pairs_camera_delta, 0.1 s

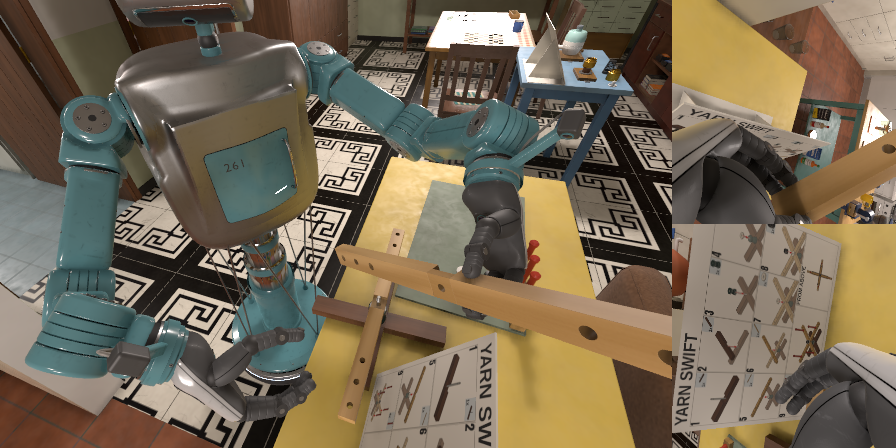R -46 167 393, 91 -22 36, 15 96 22, 51, tips 15 14 124, 21 80 125, 4 80 125. L 136 60 309, -62 43 -65, -34 -90 -27, 24, tips 15 -27 124, 22 -66 125, 4 -67 125. Base. Camera 678, -4 -72 -69

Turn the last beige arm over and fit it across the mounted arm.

R: position x=-1 y=+0 z=+0 grip=-1 thumb thumb_x=+0 thumb_y=+1 thumb_z=+0 index index_x=+0 index_y=+0 index_z=+0 middle middle_x=+0 middle_y=+0 middle_z=+0 | L: position x=-32 y=+39 z=+8 rotation rx=-3.2 ry=-6.7 rz=+3.9 grip=-15 thumb thumb_x=+4 thumb_y=-28 thumb_z=-10 index index_x=-1 index_y=+20 index_z=-7 middle middle_x=+0 middle_y=+11 middle_z=-4 | base forward=+0 left=+0 turn_left=+0.0
